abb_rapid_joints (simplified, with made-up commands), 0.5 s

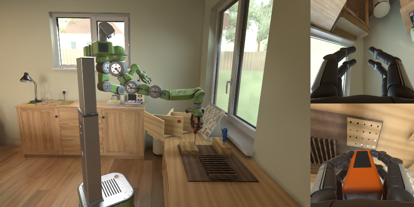R joints 36 38 31 25 40 -116 -67, 556 -537 922, 1 1 -100, 35 94 1, 35, tips 18 -25 145, 18 26 145, -18 26 146, -18 -25 146. L joints 18 -2 63 82 42 -114 -56, 627 349 1185, 75 16 -64, -21 98 0, 30, tips 18 23 147, 18 -23 146, -18 -23 146, -18 23 146. Torso joints 756. Base. Camera -355 -1478 1362, 50 84 -20, 86 -51 1
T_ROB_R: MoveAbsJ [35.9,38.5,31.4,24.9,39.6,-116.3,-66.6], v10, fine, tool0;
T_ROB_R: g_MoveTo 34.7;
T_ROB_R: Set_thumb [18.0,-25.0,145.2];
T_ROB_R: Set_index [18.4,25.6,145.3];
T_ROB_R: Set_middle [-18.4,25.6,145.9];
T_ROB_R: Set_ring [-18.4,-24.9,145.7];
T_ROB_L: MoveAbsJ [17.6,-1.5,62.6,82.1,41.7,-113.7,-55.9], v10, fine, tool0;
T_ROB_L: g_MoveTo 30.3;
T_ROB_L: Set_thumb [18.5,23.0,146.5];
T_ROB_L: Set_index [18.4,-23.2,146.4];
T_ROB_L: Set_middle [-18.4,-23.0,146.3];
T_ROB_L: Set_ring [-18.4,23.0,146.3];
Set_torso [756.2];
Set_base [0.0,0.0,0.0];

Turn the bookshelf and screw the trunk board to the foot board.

T_ROB_R: MoveAbsJ [35.9,38.8,29.9,25.0,38.7,-114.5,-67.6], v20, fine, tool0;
T_ROB_R: g_MoveTo 19.8;
T_ROB_R: Set_thumb [18.0,10.5,127.2];
T_ROB_R: Set_index [18.4,-25.3,111.5];
T_ROB_R: Set_middle [-18.4,-26.4,112.0];
T_ROB_R: Set_ring [-18.4,25.1,114.6];
T_ROB_L: MoveAbsJ [17.5,-1.5,62.6,82.0,41.6,-113.6,-55.9], v10, fine, tool0;
T_ROB_L: g_MoveTo 30.6;
T_ROB_L: Set_thumb [18.5,23.3,145.7];
T_ROB_L: Set_index [18.4,-23.6,146.2];
T_ROB_L: Set_middle [-18.4,-23.5,146.3];
T_ROB_L: Set_ring [-18.4,23.3,146.3];
Set_base [0.0,-0.3,0.0];
